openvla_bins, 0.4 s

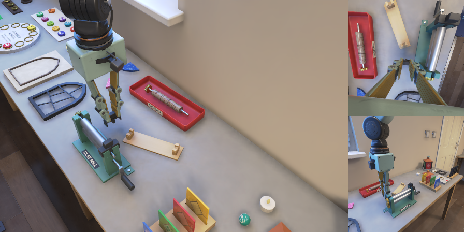R -189 -15 884, 0 70 72, -76 47 -45, 22. Camera 702, 0 -70 -72

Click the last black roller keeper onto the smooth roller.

104 95 74 128 128 128 1
